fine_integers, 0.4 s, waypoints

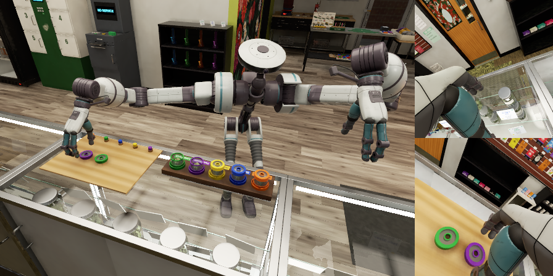R 582 -817 59, 2 -1 -100, 94 -33 2, 77, tips 21 10 153, 34 107 155, 9 107 155. L 832 172 264, 0 0 -100, -100 0 0, 119, tips 21 14 152, 30 -130 154, 6 -130 154. Base. Camera 1462 -301 678, -84 2 -54, 1 100 2
58217,-81694,5894,25498,17999,130,7691,2138,970,15314,3365,10702,15474,896,10699,15470,83161,17242,26431,22213,-22213,-3,11900,2150,1361,15192,2991,-12959,15360,582,-13011,15448,0,0,0

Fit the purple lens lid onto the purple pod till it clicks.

58271,-81268,3250,25507,17998,130,6352,2143,1655,15315,3364,9975,15474,895,9930,15471,83174,17249,26445,22213,-22213,-3,11900,2150,1361,15192,2991,-12959,15360,582,-13011,15448,0,4,1
